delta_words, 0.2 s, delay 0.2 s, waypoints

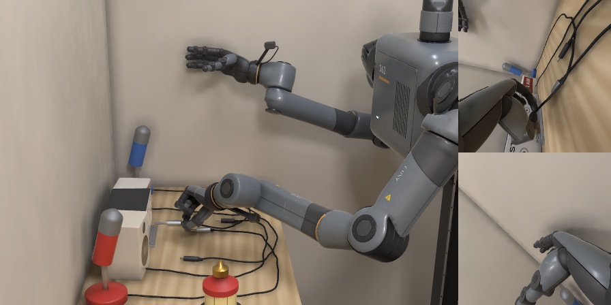R -80 343 1755, -92 -3 -39, -38 -16 91, 96, tips 17 -13 122, 29 106 124, 6 107 125, -18 107 121. L -114 691 1488, -64 77 4, 23 24 -94, 0, tips 16 -37 107, 25 -54 109, 6 -45 64, -14 -42 57. Camera 735, 0 32 95, 100 0 0

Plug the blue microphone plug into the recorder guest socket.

R right 0 L left 6t502496499i500504497m500501501r500500500
